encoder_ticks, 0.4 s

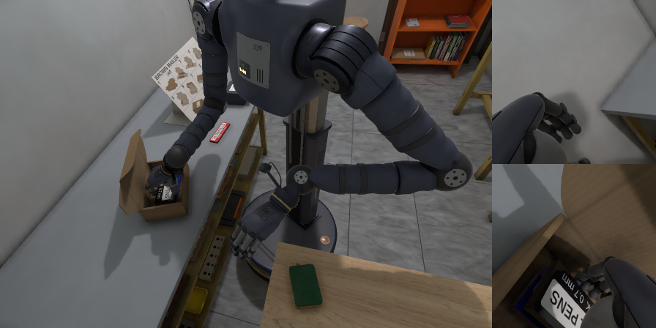R joints 2 13 -30 102 -27 -91 58, 433 -212 808, -13 -20 -97, 83 -55 0, 67, tips 15 10 124, 21 93 127, 4 91 126, -12 87 121, -27 87 110. L joints -25 49 -25 136 -35 -49 71, 394 226 947, 50 -1 -87, -87 3 -50, 31, tips 15 -24 125, 21 -70 125, 5 -71 125, -13 -71 121, -28 -72 109. Torso joints 806. Base. Camera 533 508 1583, -38 -57 -73, -75 65 -12
2070,2194,1704,3207,1746,1012,2709,67,15,10,124,21,93,127,4,91,126,-12,87,121,-27,87,110,1759,2601,1764,3593,1647,1496,2860,31,15,-24,125,21,-70,125,5,-71,125,-13,-71,121,-28,-72,109,806,0,0,2048

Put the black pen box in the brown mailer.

2045,2245,1735,3386,1776,899,2636,82,15,-2,124,21,101,126,4,96,126,-12,97,121,-27,94,107,1759,2600,1762,3593,1645,1495,2860,31,15,-24,125,21,-70,125,5,-71,125,-13,-71,121,-28,-72,109,806,0,0,2048
